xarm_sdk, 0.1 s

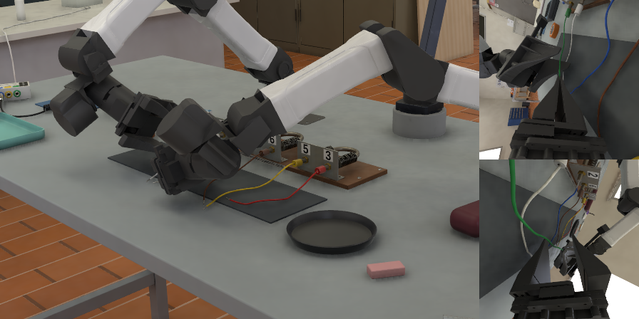R 416 -209 863, -13 89 -44, -46 34 82, 44. L 450 -167 871, -25 -92 -29, -14 33 -93, 1. Camera 1302 758 1293, -68 -65 -33, -68 73 -4
right.set_servo_cartesian([415.8, -209.0, 863.1, 118.2, 21.4, -160.8])
right.set_gripper_position(502)
left.set_servo_cartesian([450.1, -167.4, 870.7, -107.3, -12.0, 168.8])
left.set_gripper_position(16)

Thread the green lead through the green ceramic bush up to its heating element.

right.set_servo_cartesian([415.8, -209.1, 862.9, 118.3, 21.3, -160.8])
right.set_gripper_position(301)
left.set_servo_cartesian([450.1, -167.6, 870.4, -107.3, -12.0, 168.8])
left.set_gripper_position(0)
